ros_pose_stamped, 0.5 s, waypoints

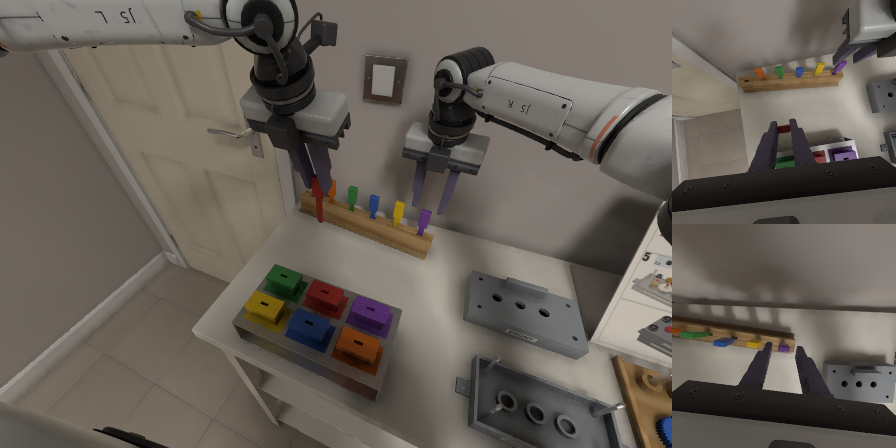R 637 -38 137, 16 -4 -99, -22 -98 1, 42. L 514 164 234, 34 -5 -94, -15 -99 0, 21. Base. Camera 149 24 502, 70 21 -69, 28 -96 0
right_pose: {position: {x: 0.6368, y: -0.0375, z: 0.1367}, orientation: {x: 0.991, y: -0.110, z: 0.081, w: 0.012}}
right_gripper: {position: 0.0421}
left_pose: {position: {x: 0.5137, y: 0.1638, z: 0.2342}, orientation: {x: 0.982, y: -0.075, z: 0.172, w: 0.011}}
left_gripper: {position: 0.0211}
base: {forward: 0.0000, left: 0.0000, turn_left: 0.000}

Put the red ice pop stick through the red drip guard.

right_pose: {position: {x: 0.6377, y: -0.0368, z: 0.1367}, orientation: {x: 0.990, y: -0.109, z: 0.086, w: 0.010}}
left_pose: {position: {x: 0.4179, y: 0.1158, z: 0.2087}, orientation: {x: 0.985, y: -0.059, z: 0.163, w: 0.011}}
left_gripper: {position: 0.0161}
base: {forward: 0.0000, left: 0.0001, turn_left: 0.000}
